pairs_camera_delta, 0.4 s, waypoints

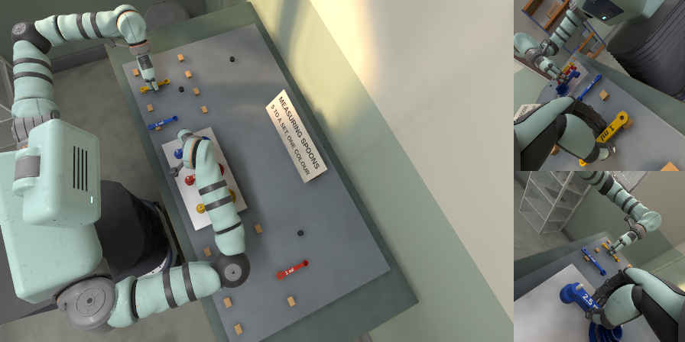R -213 -74 887, -9 26 96, -45 -87 19, 9, tips 12 29 104, 17 50 106, 3 50 105. L -357 -294 977, -8 29 95, -42 -88 24, 25, tips 12 -20 105, 17 -58 106, 4 -58 105. Base. Camera 898, 8 -29 -95

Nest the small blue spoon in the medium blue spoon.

R: position x=+0 y=+0 z=+0 grip=+2 thumb thumb_x=+0 thumb_y=-2 thumb_z=+0 index index_x=+0 index_y=+2 index_z=+0 middle middle_x=+0 middle_y=+2 middle_z=+0 | L: position x=+0 y=+0 z=+0 grip=-14 thumb thumb_x=+0 thumb_y=-8 thumb_z=+0 index index_x=+0 index_y=+9 index_z=+0 middle middle_x=+0 middle_y=+7 middle_z=+0 | base forward=+0 left=+0 turn_left=+0.0
